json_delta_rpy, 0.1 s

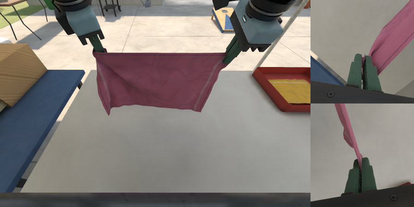R 514 -205 345, 28 2 -96, 96 0 28, 2. L 519 151 356, 25 -2 -97, -87 -45 -21, 5. Base. Head 0 50. Camera 190 0 530, 64 0 -77, 0 -100 0

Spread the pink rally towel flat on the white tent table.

{"right": {"grip": 0.00}, "left": {"position": {"x": 0.3, "y": 0.2, "z": -0.4}, "grip": 0.02}}
